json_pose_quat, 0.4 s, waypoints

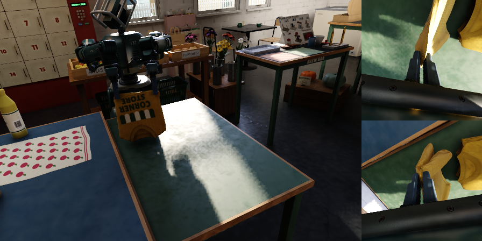R 681 -71 243, 31 0 -95, -95 3 -31, 7. L 690 95 241, 32 -1 -95, -95 3 -32, 7. Base. Camera 1688 -12 618, -86 19 -47, 25 97 -7
{"right": {"position": [0.681, -0.071, 0.243], "rotation": [0.113, -0.688, 0.709, -0.111], "gripper": 0.007}, "left": {"position": [0.690, 0.095, 0.241], "rotation": [0.112, -0.689, 0.707, -0.114], "gripper": 0.007}, "base": [0.000, 0.000, 0.000]}

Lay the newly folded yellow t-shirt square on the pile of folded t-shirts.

{"right": {"position": [0.536, -0.073, 0.178], "rotation": [0.128, -0.683, 0.707, -0.128]}, "left": {"position": [0.546, 0.095, 0.176], "rotation": [0.127, -0.684, 0.706, -0.134], "gripper": 0.008}}
